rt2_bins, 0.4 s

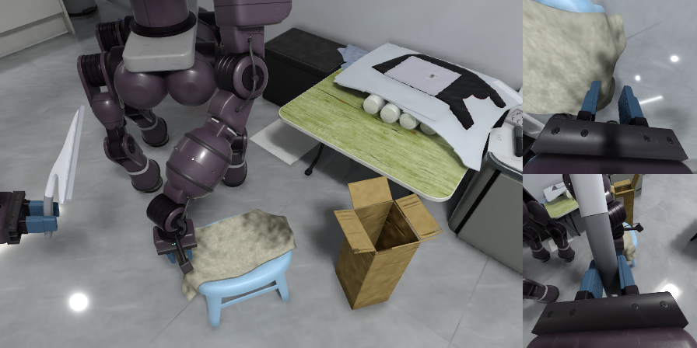R 644 -192 472, -17 94 -31, 98 17 -1, 26. L 618 31 251, 0 -1 -100, 17 -99 1, 32. Camera 1117 208 1053, -69 5 -72, 9 100 -1

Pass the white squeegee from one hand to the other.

0 128 128 128 128 128 128 255 127 134 170 126 128 128 143
